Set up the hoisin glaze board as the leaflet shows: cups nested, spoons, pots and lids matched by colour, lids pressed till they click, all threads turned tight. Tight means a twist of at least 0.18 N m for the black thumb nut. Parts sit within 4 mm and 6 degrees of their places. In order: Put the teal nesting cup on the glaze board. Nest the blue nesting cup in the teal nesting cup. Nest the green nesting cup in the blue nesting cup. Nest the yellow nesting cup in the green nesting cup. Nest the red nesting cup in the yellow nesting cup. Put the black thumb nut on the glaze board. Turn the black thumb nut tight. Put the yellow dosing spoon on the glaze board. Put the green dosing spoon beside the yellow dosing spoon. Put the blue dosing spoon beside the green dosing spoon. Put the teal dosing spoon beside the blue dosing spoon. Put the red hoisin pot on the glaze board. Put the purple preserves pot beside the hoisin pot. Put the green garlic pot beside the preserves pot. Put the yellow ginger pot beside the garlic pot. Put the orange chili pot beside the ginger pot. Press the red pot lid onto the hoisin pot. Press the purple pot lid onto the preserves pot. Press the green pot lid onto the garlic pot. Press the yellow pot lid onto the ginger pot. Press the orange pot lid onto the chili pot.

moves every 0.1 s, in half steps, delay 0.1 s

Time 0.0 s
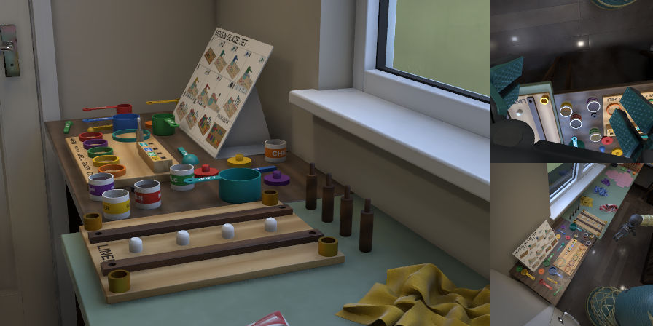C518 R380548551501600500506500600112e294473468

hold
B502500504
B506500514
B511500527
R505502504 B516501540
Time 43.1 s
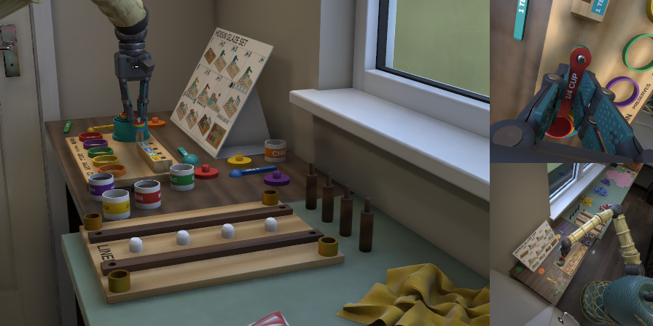C518 R431598665500600501407501464017e421504550

hold
hold
hold
R499494502
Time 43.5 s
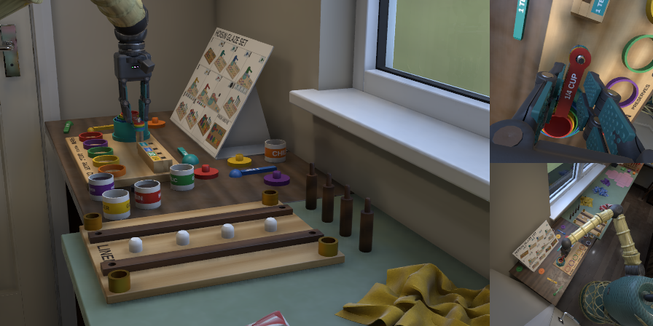C518 R431598665500600501407501464027e421505550

R500486500
R502474488e494500481
R505464470e491502460
R508468443500498500515
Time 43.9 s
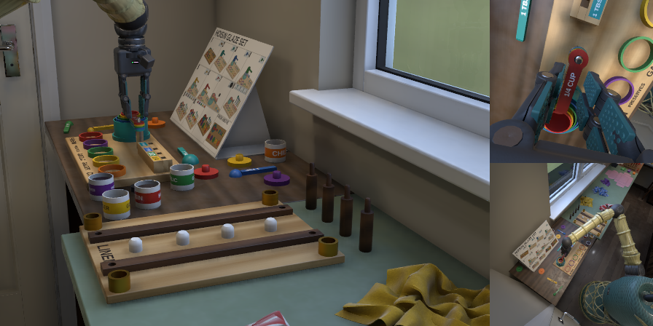C518 R432593662500600501407501464027e420504545

R512480415
R517494397499498502500e476526397
R520504390499496502500e474538392
R518518389e473544396
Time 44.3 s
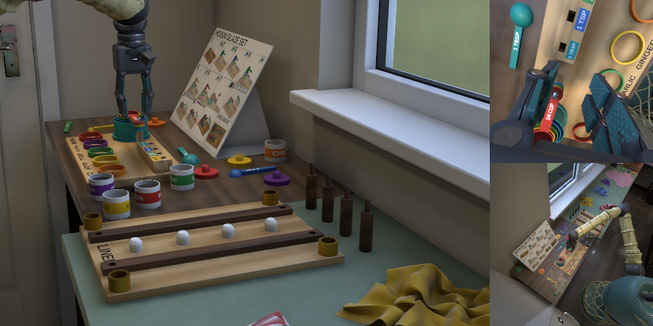C518 R435591641500600502408500462042e414509524

R517528391498498499500e469548399
R516536393498496499500e467554405
R518540394e464560408
R517540396497498501500e462564413
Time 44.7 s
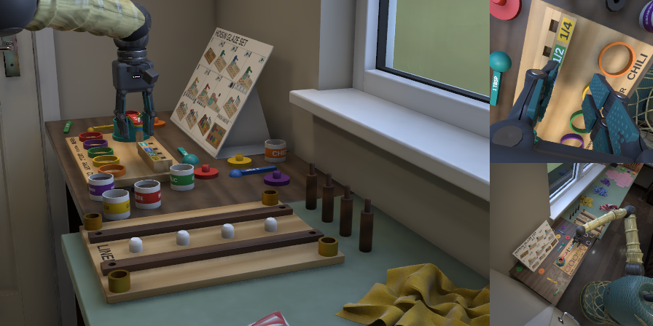C518 R439599617500600502409501460042e406521502

R516538399496498499500e459566416
R513534409498496499500
R511528425
R509524448
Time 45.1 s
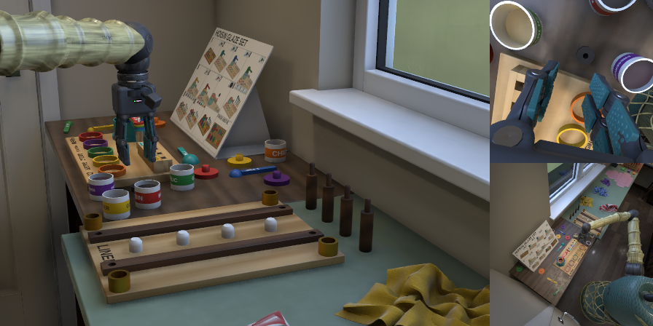C518 R442606597500600501409500458042e397535485

R506520472
R502514490
hold
R500500500498500499500
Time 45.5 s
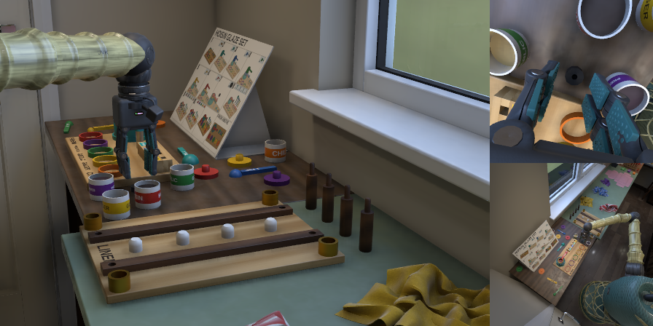C518 R443609593500600501409500458042e395538482

hold
hold
R499508497
R498518495
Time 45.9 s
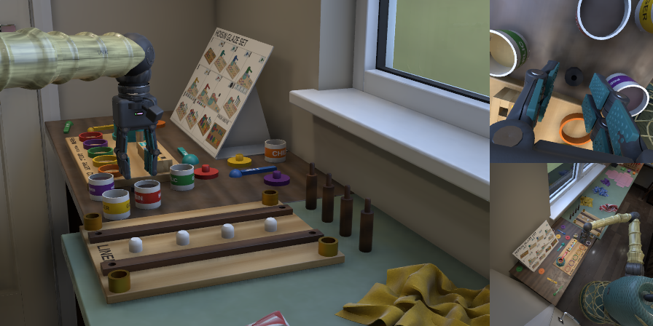C518 R443610592500600500409500458042e395538482

R497530497
R498536499
R498530499
R498520499
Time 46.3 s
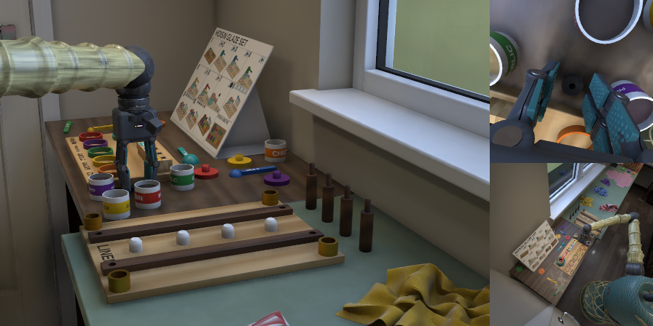C518 R443617592500600500409500458042e396540482

R500510500
R499502502500500500475
hold
hold
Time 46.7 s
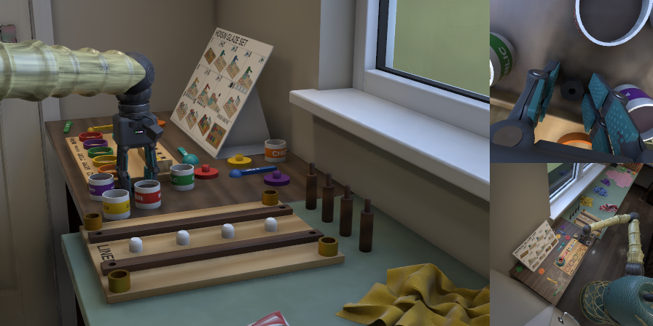C518 R443618592500600500409500458024e396540483

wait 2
R500498500500500500492
hold
R499488502498498499500
R498474506498494499500
R492460521500480500500
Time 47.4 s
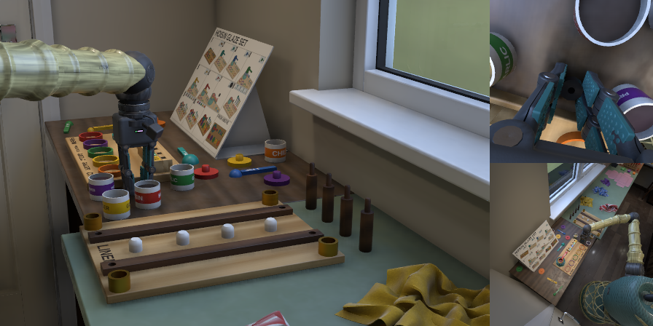C518 R443617592500600500410500457024e396539483

R487452536500462500500e514476520
R482444555500440500500e524464534
R479442569500424500500e531452550
R480448578500418500500
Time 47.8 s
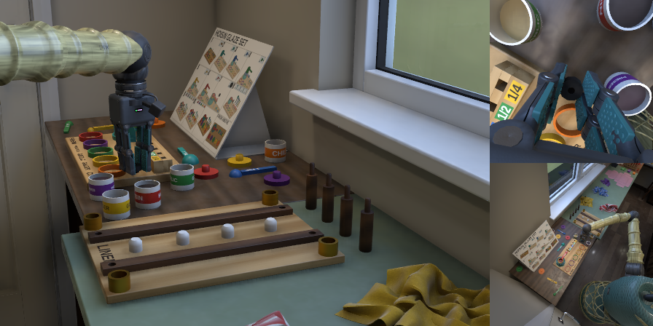C518 R440606601501600500431500428024e401531490

R483456581500414500500
R487466581501414503500
R492472580501414503500e535466566
R494480579502414501500e534476568
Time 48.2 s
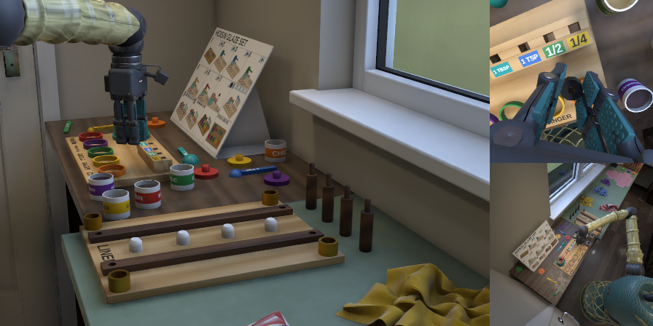C518 R437597619500600499489499401024e409520506

R494486579502414501500e533478568
R495486581502414501500e532482569
R495484581503412499500e529484571
R496486580503414499500e527488570
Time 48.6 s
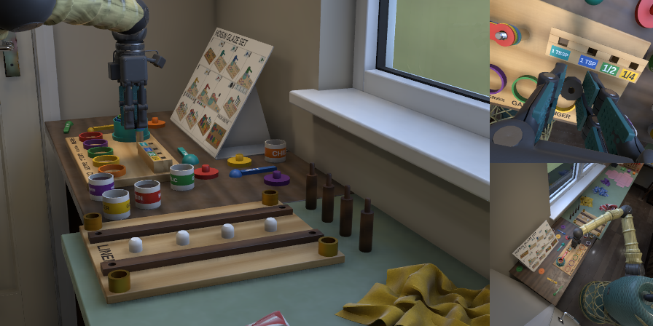C518 R436593637500600500553500415024e416515521

R497486578502416501500e527492572
R498488570502426501500e523496564
R496492558502438501500e517498551
R497498537500458500500e512500532
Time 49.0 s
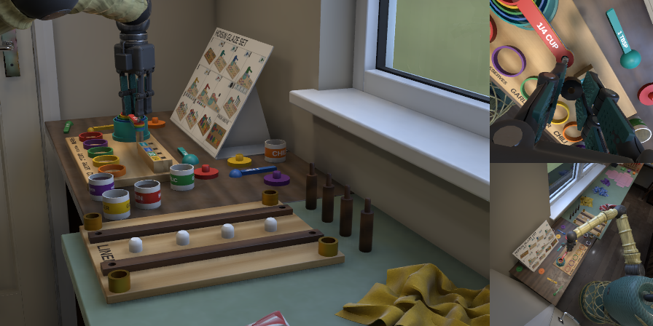C518 R435590653500600500591500459024e421514535

R499506521500478500500e508504518
hold
R499502502501498498500
hold
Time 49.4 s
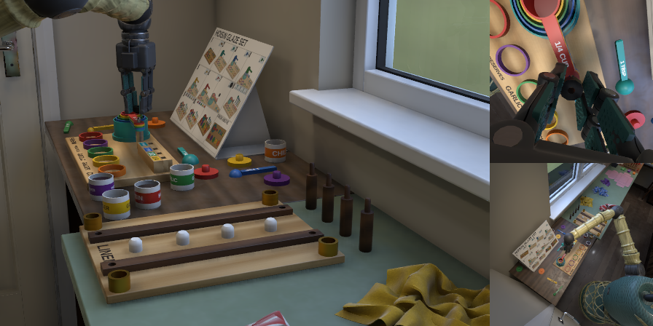C518 R435591657500600501597500474024e422514538

R498500499500500500500
hold
R500506500
R500512500498500499500
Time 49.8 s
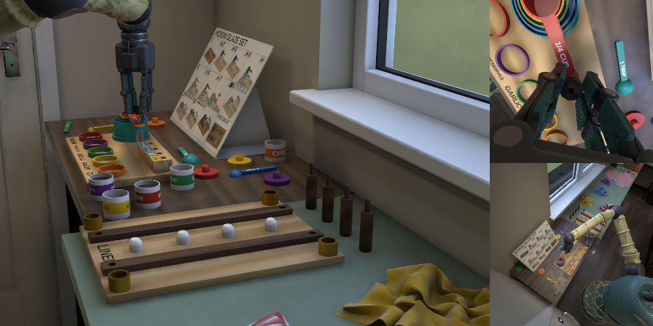C518 R435591657500600501597500474024e422515538

R498514499
R498514499
R500514500
R500512500
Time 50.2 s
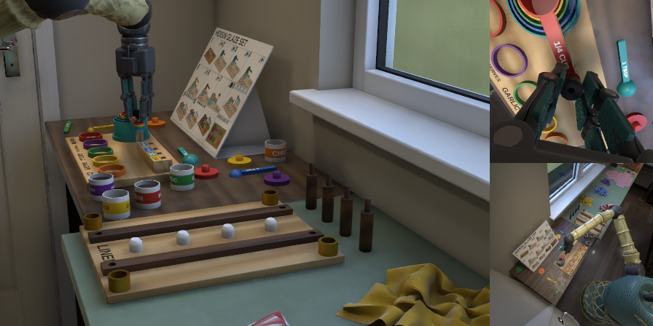C518 R435595656501600500597499474024e423515539

R499508502
hold
hold
R498502499500526500500
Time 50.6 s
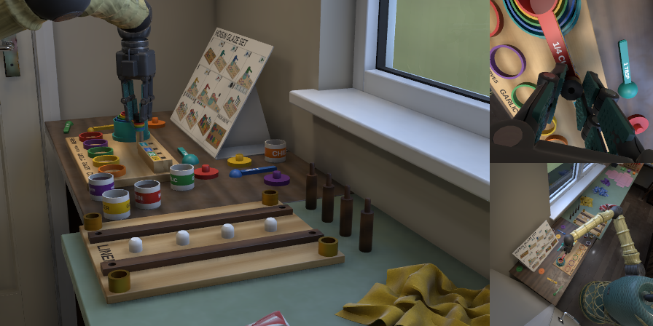C518 R435596657500600500597500474024e423515539

R498502499500556500500e497492503
R498502499500580500500
R498502499500598500500e493482506
R497502501498604499500
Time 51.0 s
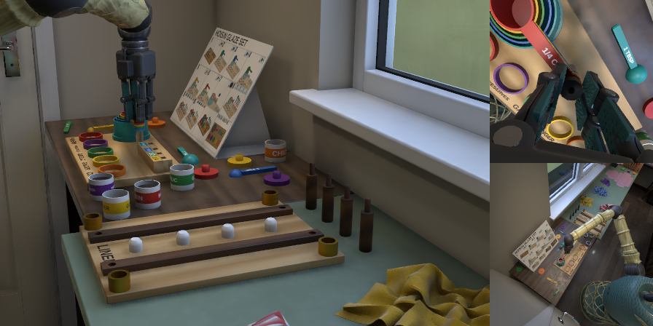C518 R435596656500600500575500433024e422512540

R497502501498604499500e492476510
R497502501498606499500
R498502499498606499500e491474512
R498502499498606499500
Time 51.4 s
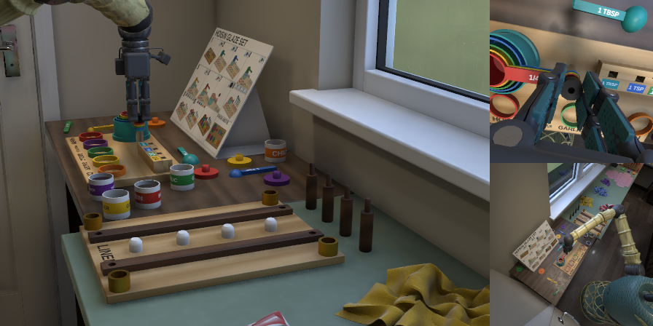C518 R435596656500600500504500400024e420507541

R497502501498606499500e489470513
R497502501498604499500
R497502501498604499500e488470515
R497502501498606499500
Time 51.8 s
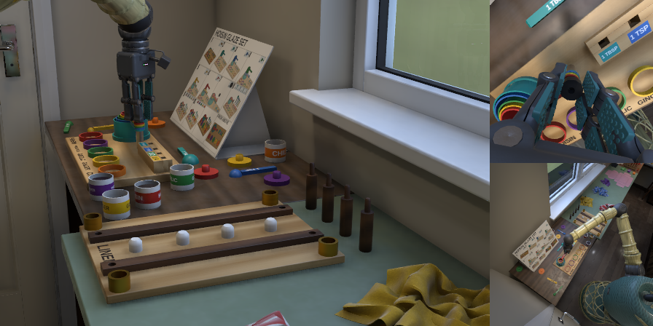C518 R435596656500600500432500427024e417500544

R497502501497604501500e485466518
R497502501499604502500
R497502501500604500500e482464519
R497502501498606499500
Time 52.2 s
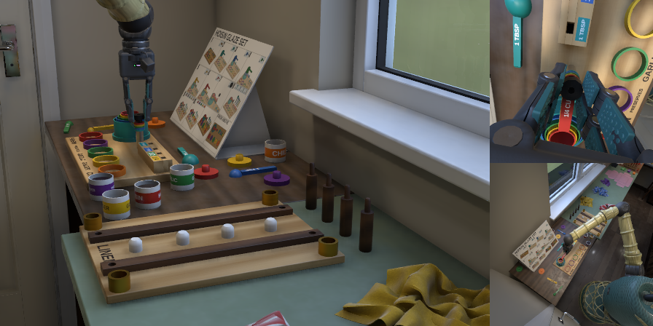C518 R435596656499600500400499499024e413492547

R497502501498606499500e478460524
R497502501498604499500
R497502501500604500500e474456531
R497502501500604500500
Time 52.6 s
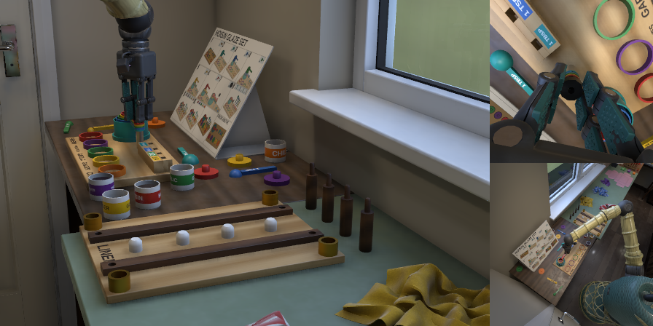C518 R435596656500600501429499571024e408482553

R497502501500604500500e468454539
R497502501498604499500
R497502501498604499500e463452548
R497502501498606499500
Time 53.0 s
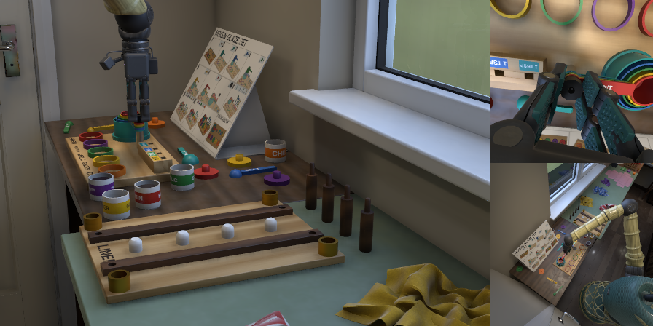C518 R435596656500600501501499600024e400472562

R497502501499606502500e456452561
R497502501498604499500e453454564
R497502501498604499500
R497502501498604499500e449458575
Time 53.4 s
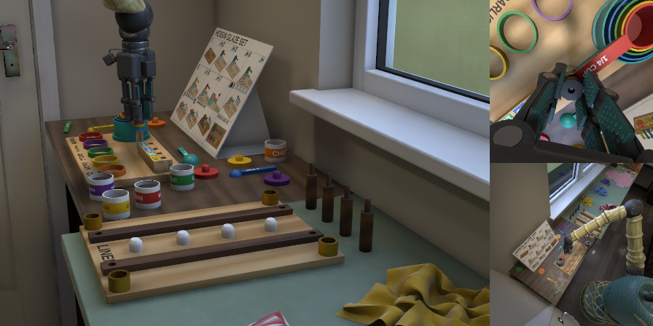C518 R435596656500600501573499569024e390461575

R497502501498604499500
R497502501497604501500e445468580
R497502501497602501500e447476579
R496502500498588499500e445478584
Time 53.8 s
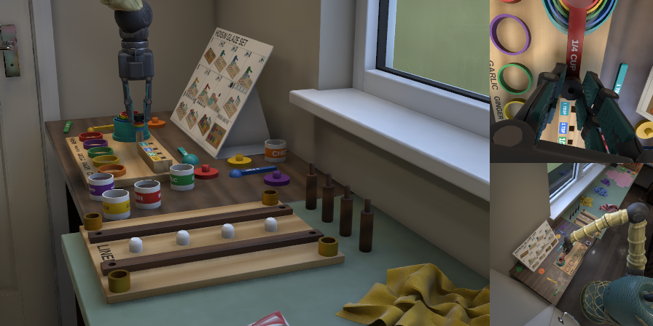C518 R435596656500600501600500496024e378454591

R496502500498566499500e440480593
R497502501498536499500
R497502501498512499500
hold
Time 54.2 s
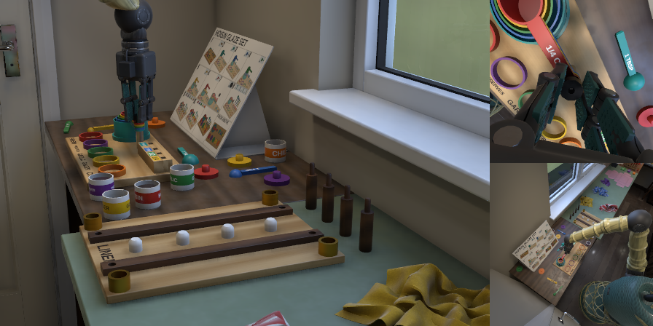C518 R435596656501600501590499456024e371452603

hold
R500500500500500500500
hold
hold
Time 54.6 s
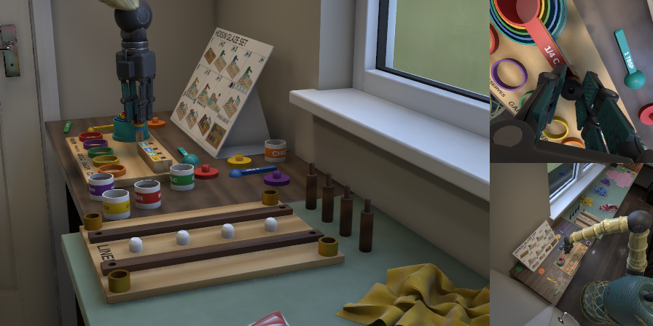C518 R435596656501600501590499455024e370452603

hold
R500500500500498500511
hold
R500498500500500500500
hold
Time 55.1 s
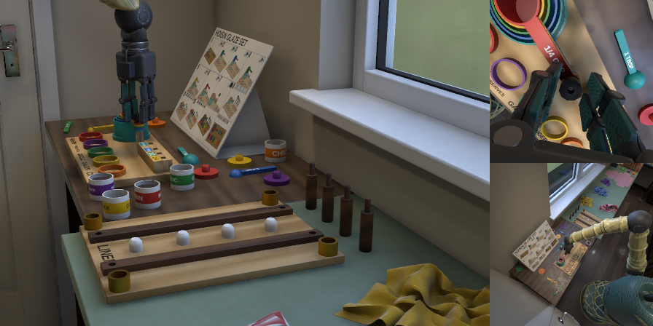C518 R435596656501600501590499456035e370452603

R497500501500490500500e499500504
R497502503500464500500e501502503
R497502501500438500500
R498502499500416500500
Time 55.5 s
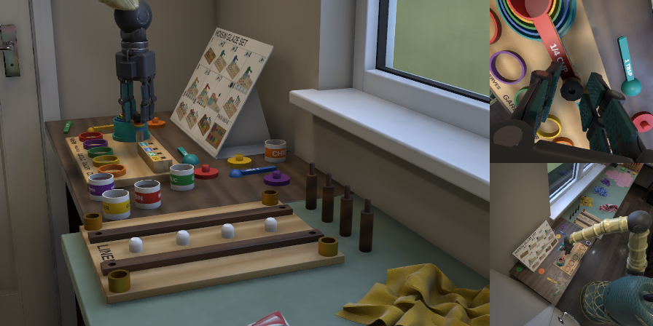C518 R435596657501600500598499480035e372452601

R501500498500402500500e551518427
R500500500500396500500
R499500502500396500500e556528423
R499500502499396502500
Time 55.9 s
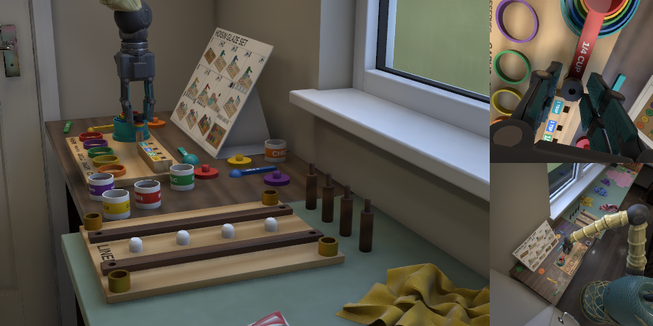C518 R435597657501600500584499555035e383457585

R500500500501396503500
R500500500502396501500e553542426
R500498500502396501500
R500500500500398500500e549550437
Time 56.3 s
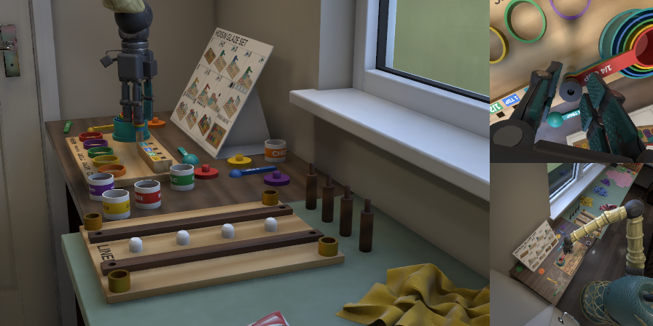C518 R435596656500600501519499598035e394465570

R499500502500398500500
R499500502502396501500
R500500500502396501500e542552451
R500502500500396500500
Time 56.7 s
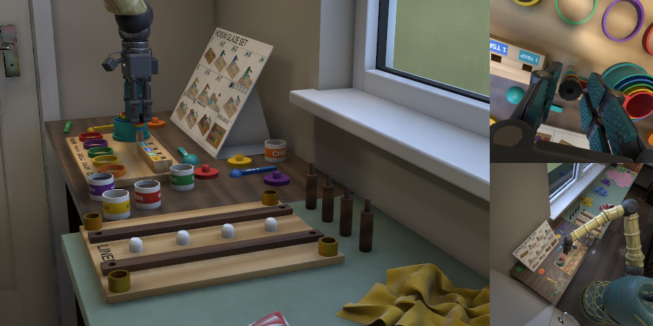C518 R435596657500600501443499582035e404476558

R500502500499396502500e535550464
R497498501499396502500
R498500499500396500500e529548468
R500500500502396501500
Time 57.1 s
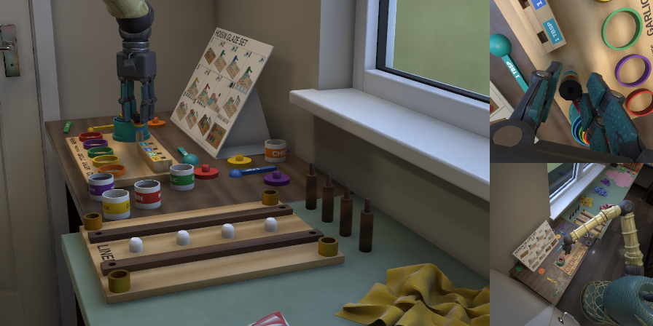C518 R434596657499600500401499517035e410487551

R500500500502396501500e524542477
R499500502500396500500
R497500501500396500500e521540484
R500500500500396500500
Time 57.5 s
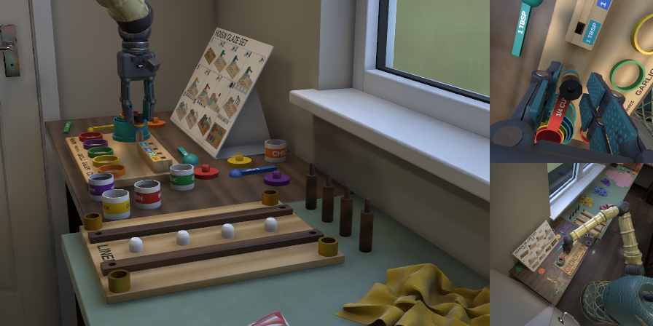C518 R434596657500600499419499441035e415496546

R501502498500396500500e516538485
R499500502499396502500
R499500502499396502500e515532488
R499498502502396501500
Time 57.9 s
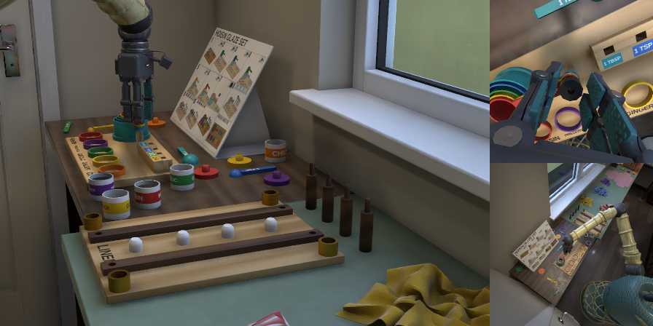C518 R435596657500600499485499401035e419503543

R500500500502396501500e512532485
R498500499500396500500
R500500500500396500500e510528491
R499500502499396502500
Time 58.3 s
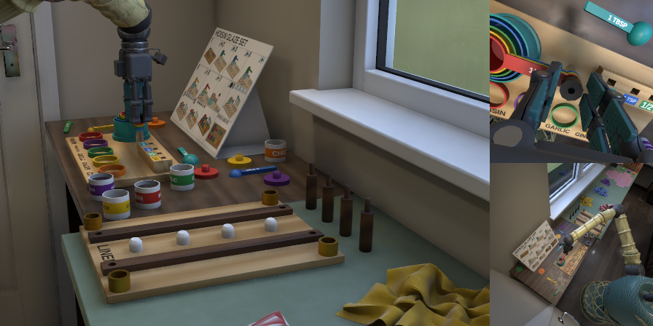C518 R435596657501600500560499420035e421509541

R500500500499402502500e512536490
R499500502502418501500e513540488
R500500500502442501483
R498500499500472500500
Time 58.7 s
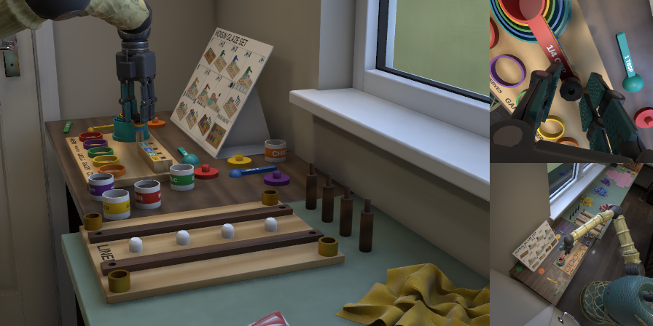C518 R435597656500600500595500470032e423516539

hold
hold
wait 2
R499500502500528500490e499498502
R499500502500556500500
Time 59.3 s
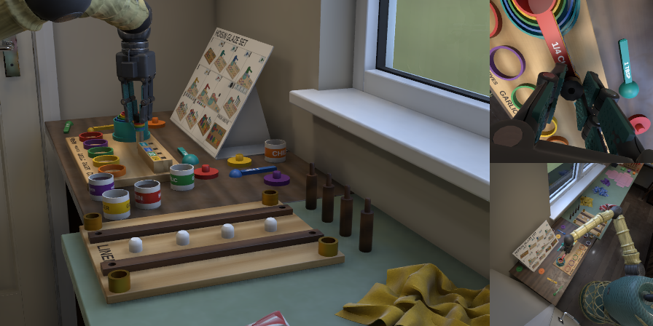C518 R435596656501600500595499470025e423516539

R497500501500580500500e494482504
R497500501498596499500e494480504
R497500501498602499500
R497500501498604499500e492476510
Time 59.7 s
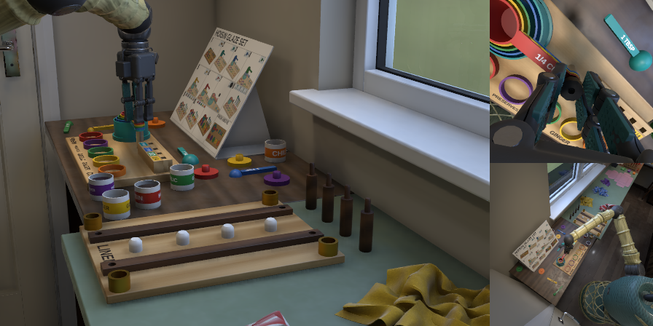C518 R435597656500600500559500419024e421511540

R497500501499606497500
R497500501499606497500e490472509
R497500501498604499500
R497500501498604499500e489470513
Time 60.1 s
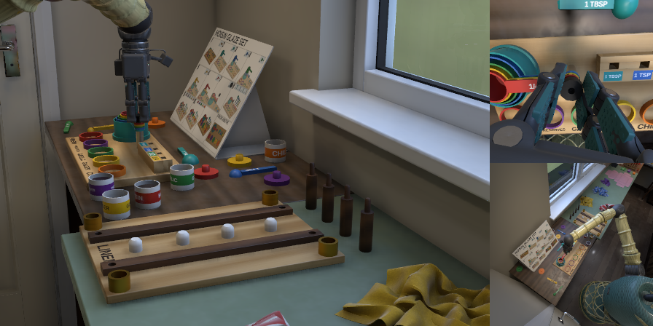C518 R435597656500600500483500401024e419505542

R497500501498604499500
R497500501498604499500e488468515
R497500501498604499500
R497500501498604499500e486466516
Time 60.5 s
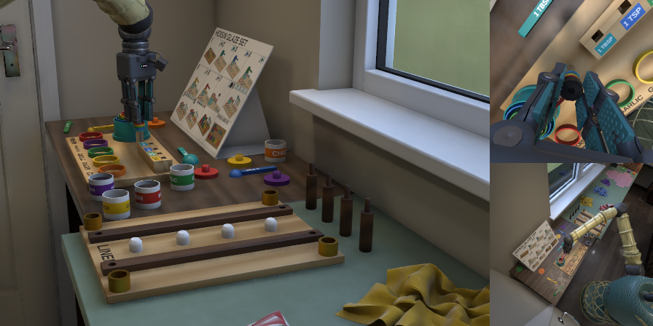C518 R435597656500600500418500443024e416498545

R497500501498604499500
R497500501499606502500e480464518
R497500501499606502500
R497500501498604499500e478460524
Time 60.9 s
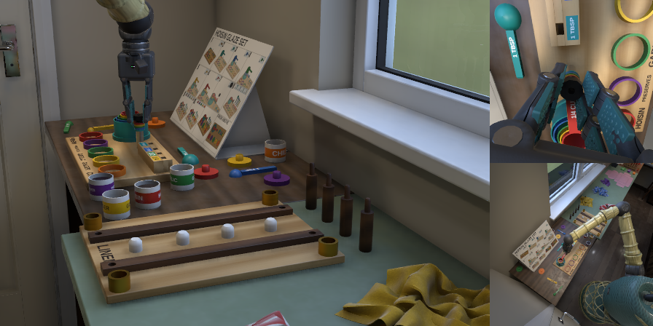C518 R435597656499600500402499520024e412490549

R497500501498604499500
R497500501500604500500e474456529
R497500501500604500500
R497500501498604499500e469452538
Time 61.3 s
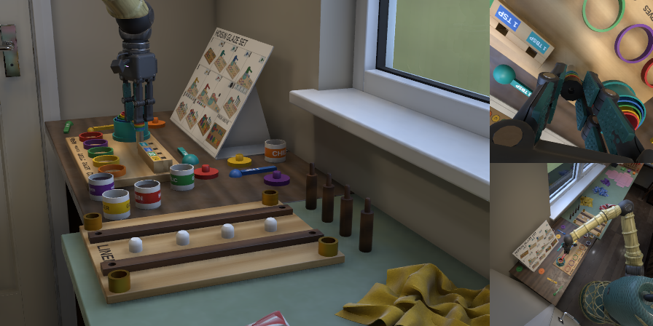C518 R435597656499600501445499584024e406480555

R497500501498604499500
R496500500498604499500e461450547
R496500500498604499500
R496500500498604499500e455450558
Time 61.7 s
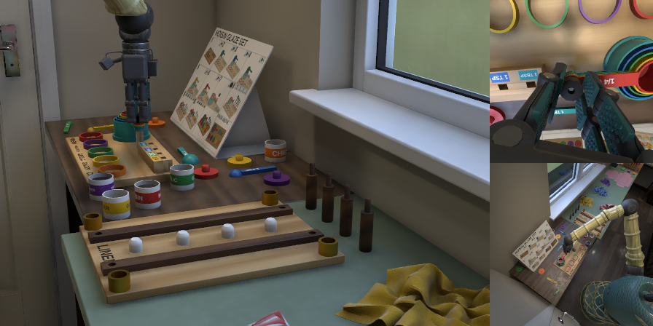C518 R435597656500600501522499598024e398470565

R497500503498604499500
R497500503497604501500e451454569
R497500501497604501500
R496500500498604499500e447462574
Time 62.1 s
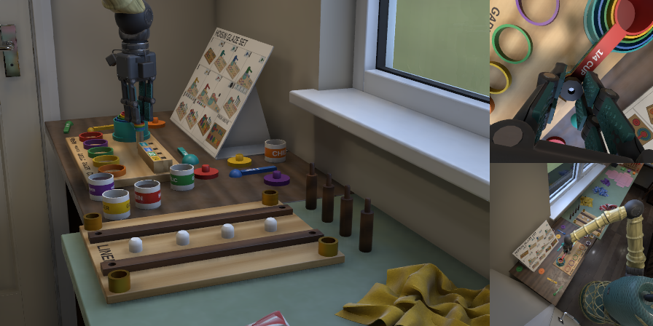C518 R435597656500600501585499553024e388460579

R496500500498604499500
R496500500498602499500
R495500502497588501500e437474596
R495500502497566501500e435480602
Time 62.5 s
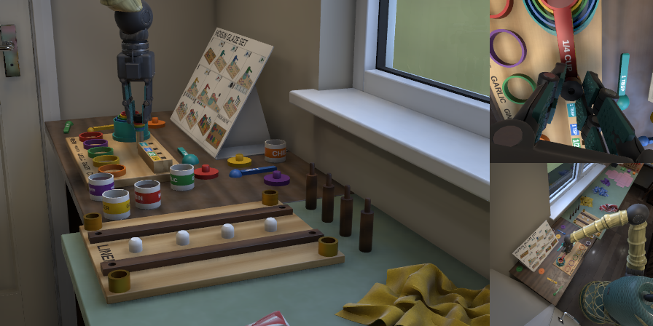C518 R435597656501600501598500478024e375453596

R495500502498536499500
hold
R496500500
hold
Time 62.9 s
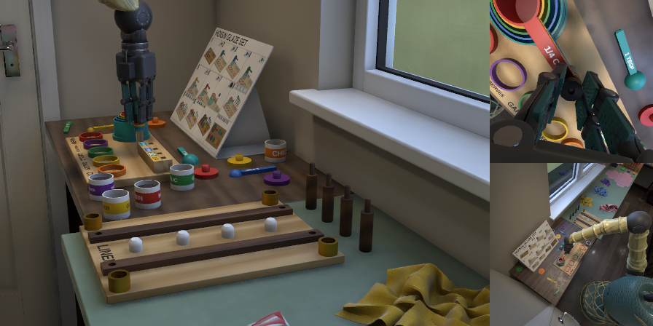C518 R435597656501600501590499456024e370452604

R496500500499500502511
hold
R497500501
hold
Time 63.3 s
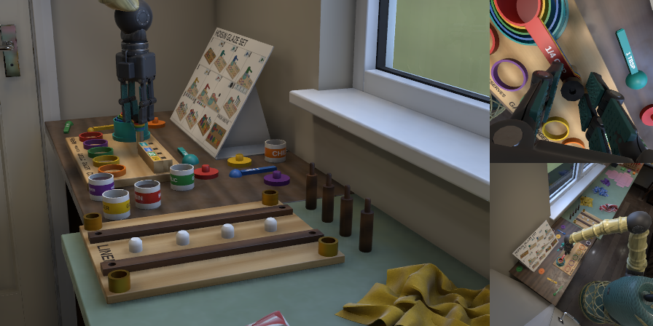C518 R435597656500600500590500456035e370452604

R500500500500494500500
R500500500500472500500
R499500502500446500500
R500500500500422500500e538510444
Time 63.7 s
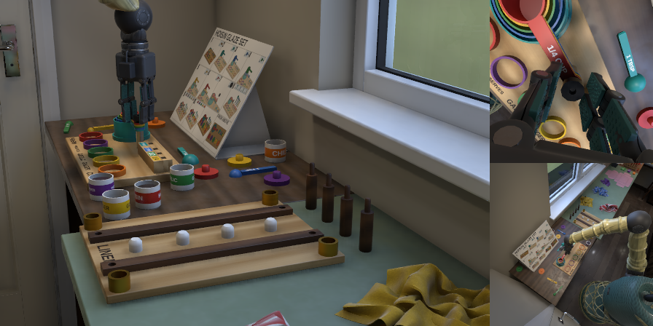C518 R435597657500600500595500470035e373452601

R500500500500404500500
R500500500502396501500e553524421
R500500500502396501500
R500500500502396501500e555534422
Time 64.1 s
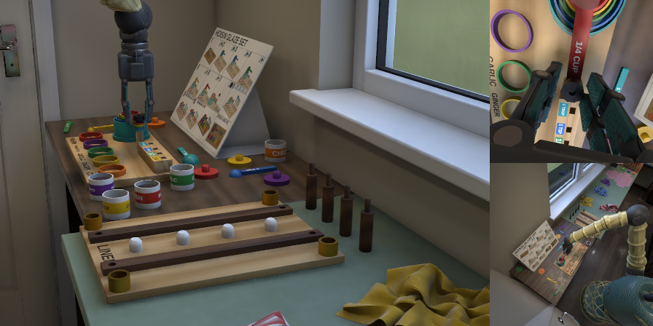C518 R435597657500600501591499541035e383457585

R500500500500396500500e556538425
R500500500500398500500
R499500502502398501500e550546433
R499500502502396501500
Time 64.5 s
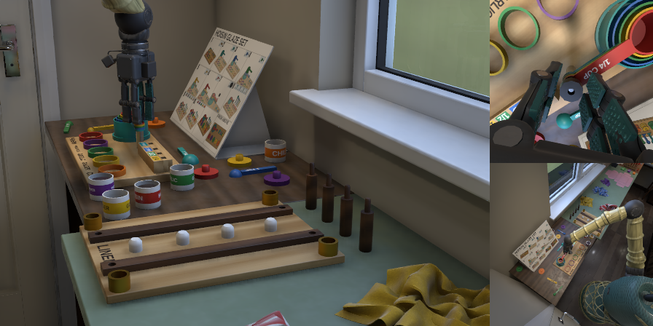C518 R435597657500600501535499594035e395466569

R500500500500396500500e547552443
R500500500500396500500
R500500500499396502500e540552455
R498500499499396502500
